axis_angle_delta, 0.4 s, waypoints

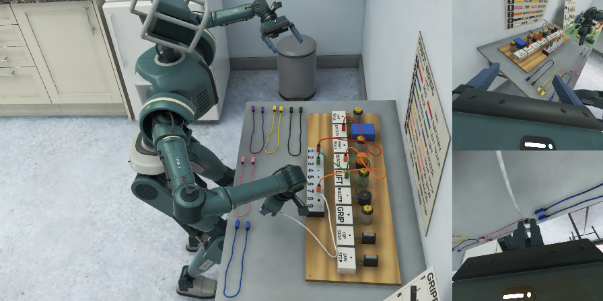R 340 -344 79, -45 21 -87, -36 -93 -4, 12. L 391 377 225, 53 -76 -39, -82 -57 1, 110. Base. Camera 474 -1379 1293, -16 72 -67, 99 12 -11

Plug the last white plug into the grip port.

right position: 8.7 0.8 8.5; rotation: -0.19 -0.96 0.20 27.5; gripper: 0.0
left position: 0.0 0.0 0.0
